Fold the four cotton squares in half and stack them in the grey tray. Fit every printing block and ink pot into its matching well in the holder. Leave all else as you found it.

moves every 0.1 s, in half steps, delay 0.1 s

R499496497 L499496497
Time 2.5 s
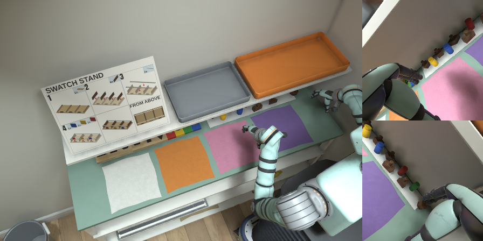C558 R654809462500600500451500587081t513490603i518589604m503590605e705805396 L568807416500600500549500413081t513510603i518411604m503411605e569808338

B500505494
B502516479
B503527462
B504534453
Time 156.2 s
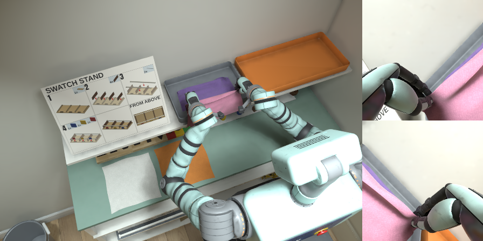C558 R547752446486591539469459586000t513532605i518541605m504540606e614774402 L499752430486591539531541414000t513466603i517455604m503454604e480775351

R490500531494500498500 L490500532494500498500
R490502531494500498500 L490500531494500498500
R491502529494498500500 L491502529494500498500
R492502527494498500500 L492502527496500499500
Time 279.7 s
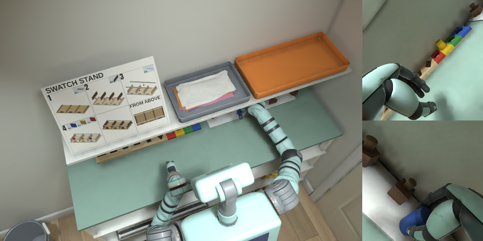C558 R566851485496600509467490594026t512518604i518556606m504557605e614826398 L475836391491597523533524409018t513476604i518446605m503445605e457857325

R499494497
R500490496t501515497
R498484493i499490497m500495498
R496480488
R491476479t502516496i499489497
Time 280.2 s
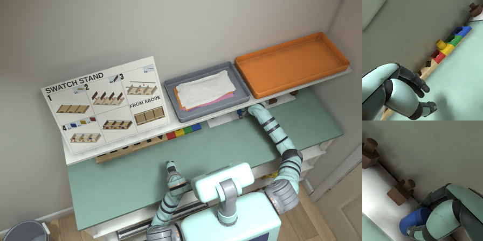C558 R566849484497600509467490594025t512518604i518555605m503557605e614826398 L475836391491597523533524409018t513476604i518446605m503445605e457857325

R484478470
R471480465
R458484464t502518496i500488497
R447488466
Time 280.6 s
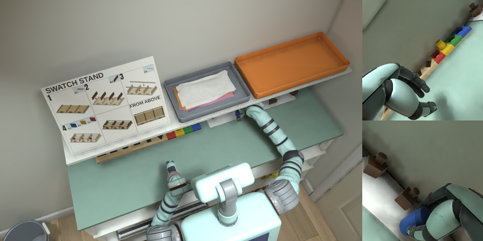C558 R561845478496599510467490594025t512518604i518555606m503556605e615826397 L475836391491597523533524409018t513476604i518446605m503445605e457857325

R437492469
R432494470i499488496
R432492471
R432492471
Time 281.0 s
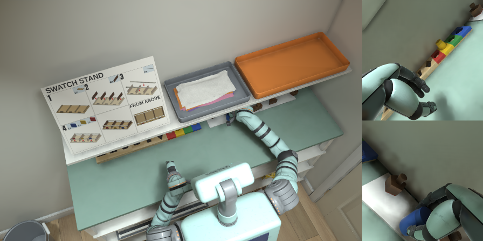C558 R548844472497599509467490594025t512518605i518555606m503557605e610828399 L475836391491597523533524409018t513476604i518446605m503445605e457857325

R431494469
R431494473
R434494483
R435494490
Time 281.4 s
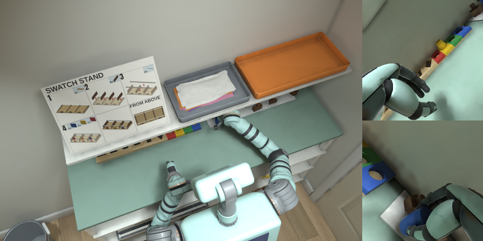C558 R532844466497599509467490594025t512518605i518555606m503557605e600830401 L475836391491597523533524409018t513476604i518446605m503445605e457857325

R437496497
R437498501
R437498501
R442496501
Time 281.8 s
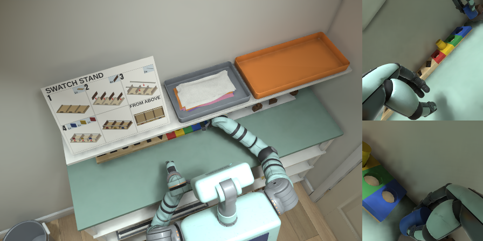C558 R518844466497600509467490594025t512518605i518555606m503557605e588830404 L475836391491597523533524409018t513476604i518446605m503445605e457857325

R447498503
R453502505
R459504506
R470502506
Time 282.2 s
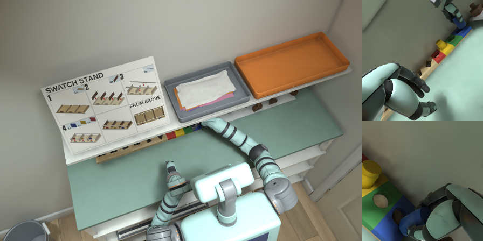C558 R506845468497600509467491594025t512518605i518555606m503557605e578827406 L475836391491597523533524409018t513476604i518446605m503445605e457857325

R481500504
R491498501
hold
hold
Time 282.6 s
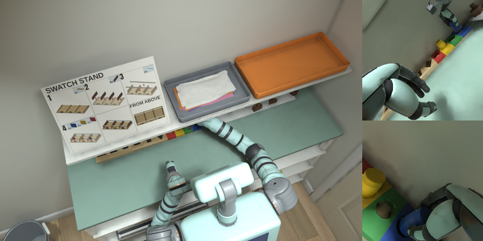C558 R502846469497600509467490594025t512518605i518555606m503557605e573826406 L475836391491597523533524409018t513476604i518446605m503445605e457857325

hold
hold
hold
R501498496
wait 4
R500496500497500501500
